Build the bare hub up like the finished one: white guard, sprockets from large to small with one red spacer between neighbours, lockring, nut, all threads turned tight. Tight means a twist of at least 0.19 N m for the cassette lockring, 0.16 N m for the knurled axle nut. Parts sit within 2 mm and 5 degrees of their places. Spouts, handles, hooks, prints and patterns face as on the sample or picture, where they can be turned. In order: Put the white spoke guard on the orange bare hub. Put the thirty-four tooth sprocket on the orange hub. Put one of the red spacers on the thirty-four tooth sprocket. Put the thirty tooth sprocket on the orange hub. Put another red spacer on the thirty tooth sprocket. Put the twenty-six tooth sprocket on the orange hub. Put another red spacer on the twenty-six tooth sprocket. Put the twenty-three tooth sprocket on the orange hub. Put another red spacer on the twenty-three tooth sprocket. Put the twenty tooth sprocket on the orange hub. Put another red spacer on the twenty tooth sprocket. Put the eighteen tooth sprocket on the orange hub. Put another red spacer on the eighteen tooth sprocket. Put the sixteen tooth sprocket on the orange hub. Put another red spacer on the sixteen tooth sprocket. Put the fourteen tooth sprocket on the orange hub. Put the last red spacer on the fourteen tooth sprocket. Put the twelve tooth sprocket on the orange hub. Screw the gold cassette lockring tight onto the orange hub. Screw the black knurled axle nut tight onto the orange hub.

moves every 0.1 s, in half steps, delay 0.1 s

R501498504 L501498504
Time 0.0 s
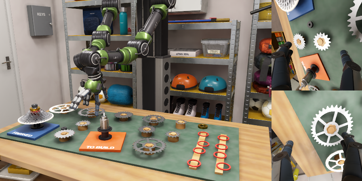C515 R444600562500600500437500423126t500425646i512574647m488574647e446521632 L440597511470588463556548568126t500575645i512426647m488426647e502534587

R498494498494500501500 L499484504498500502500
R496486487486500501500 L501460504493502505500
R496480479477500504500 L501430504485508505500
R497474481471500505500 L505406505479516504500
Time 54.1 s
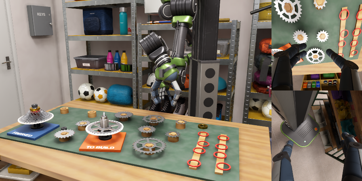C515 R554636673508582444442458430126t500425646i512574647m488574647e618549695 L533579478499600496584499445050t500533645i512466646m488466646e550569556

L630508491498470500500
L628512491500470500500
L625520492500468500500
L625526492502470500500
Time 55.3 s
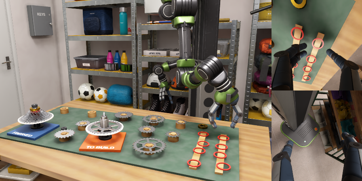C515 R554636673508582444442458430126t500425646i512574647m488574647e618549695 L586606474498600500599502486053t500535645i512465646m488465647e564571560

L500534502
hold
hold
hold
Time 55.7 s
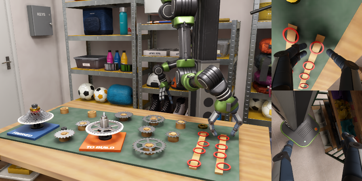C515 R554636673508582444442458430126t500425646i512574647m488574647e618549695 L586611474499600500599501486053t500535645i512465646m488465647e564571561

L500498502
hold
hold
L498500502
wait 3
L500506502t500498500i500503500m500503499
L502514500t500497500i500502500
L502520500t500498500i500502500
L502520500t500497500i500502500m500502500
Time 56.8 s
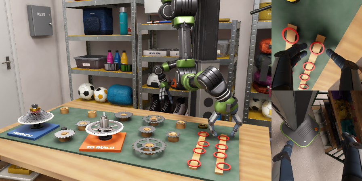C515 R554636673508582444442458430126t500425646i512574647m488574647e618549695 L586613474499600500599501486049t500533645i512467646m488468646e564571561

L500516502t500500501i500501500m500500501
Lt500501500
L500504502t500501500
L500500502
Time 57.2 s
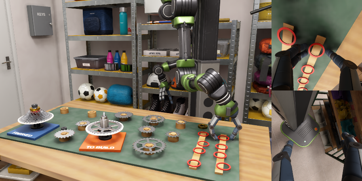C515 R554636673508582444442458430126t500425646i512574647m488574647e618549695 L586615474499600500599501486048t500533646i512468646m488468647e564571561

Lt500495500i500505500m500506499
hold
Lt500495500
Lt500495500i500505500m500505500
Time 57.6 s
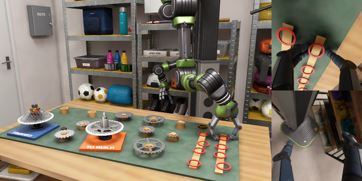C515 R554636673508582444442458430126t500425646i512574647m488574647e618549695 L587615474499600500599501486040t500530646i512472646m488473646e564571562

Lt500495500i500505500m500504500
Lt500499500i500501500m500500501
Lt500495498i500501499m500502499
Lt500494498i500502499m500503499
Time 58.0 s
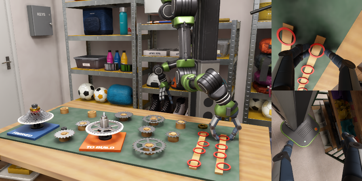C515 R554636673508582444442458430126t500425646i512574647m488574647e618549695 L586615474499600500599501486038t500529646i512474647m488473647e564571562

Lt500495499
Li500503500m500504499
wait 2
L498466500
L494432497497498504500
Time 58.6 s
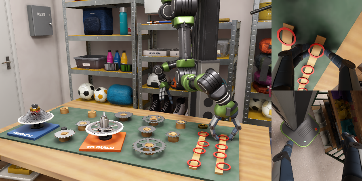C515 R554636673508582444442458430126t500425646i512574647m488574647e618549695 L586615474499600500599501486037t500527645i512474647m488473647e564571561

L477404482490492508500
L459400466483486513500
L436408448474480518500
L422424437469476523500
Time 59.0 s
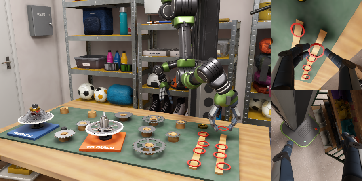C515 R554636673508582444442458430126t500425646i512574647m488574647e618549695 L582600470494600493599506492037t500528645i512474647m488473646e564569556

L411438429468472529500
L407448428468468533500
L403452429469466535500
L401456431469464537500
